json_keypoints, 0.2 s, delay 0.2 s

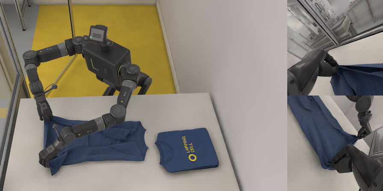R 556 -55 869, -4 -7 -100, 45 89 -8, 0, tips 13 39 125, 22 51 126, 2 50 127, -12 47 121, -28 49 109. L 793 143 869, 29 -9 -95, -91 29 -30, 0, tips 15 -43 124, 19 -55 126, 6 -49 126, -13 -47 122, -27 -49 110. Base. Camera 1249 968 2465, -57 -31 -76, -55 83 8
{"right": {"points": [560.9, -46.3, 988.1, 551.4, -63.7, 869.4, 560.4, -45.9, 867.7], "thumb": [12.8, 39.0, 125.0], "index": [21.6, 51.4, 125.8], "middle": [2.5, 50.5, 127.3], "ring": [-12.3, 47.2, 121.5], "little": [-27.9, 48.9, 109.3]}, "left": {"points": [757.9, 153.6, 983.7, 783.5, 145.7, 866.3, 801.7, 139.8, 872.4], "thumb": [15.1, -43.2, 124.3], "index": [19.4, -54.7, 126.3], "middle": [5.8, -48.9, 126.1], "ring": [-12.6, -47.1, 121.9], "little": [-27.2, -49.1, 109.6]}, "base": [0.0, 0.0, 0.000]}

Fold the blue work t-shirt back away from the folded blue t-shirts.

{"right": {"points": [580.5, -67.2, 963.0, 570.2, -86.0, 844.5, 579.5, -68.5, 842.6], "thumb": [17.1, 58.6, 118.1], "index": [19.7, 41.8, 122.2], "middle": [4.1, 42.2, 123.1], "ring": [-12.2, 47.7, 121.4], "little": [-27.8, 49.6, 109.3]}, "left": {"points": [777.7, 131.1, 958.2, 803.0, 123.2, 840.7, 821.1, 117.3, 846.7], "thumb": [19.7, -76.7, 106.1], "index": [18.9, -33.4, 116.3], "middle": [4.9, -37.6, 119.9], "ring": [-12.6, -47.4, 121.8], "little": [-27.3, -49.0, 109.6]}}
